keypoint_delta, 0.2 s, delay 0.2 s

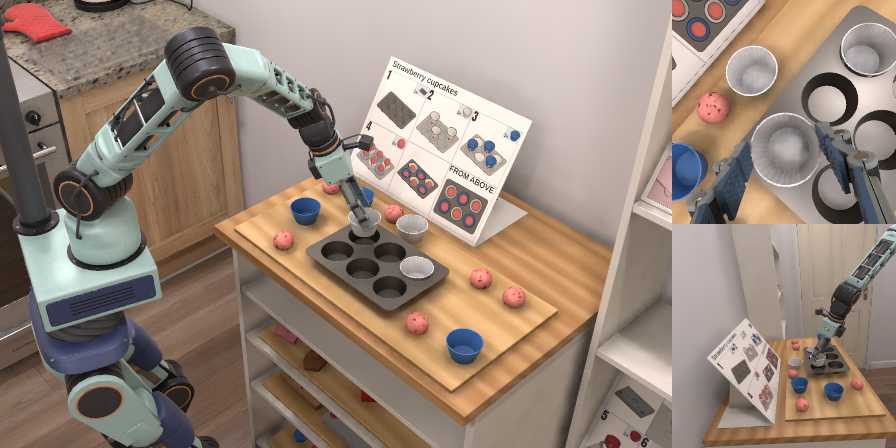R 52 1070 1464, 41 91 4, 10 0 -100, 65. Camera 1180, 0 60 80, 100 1 0

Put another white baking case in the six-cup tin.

R500530500500500496499500505
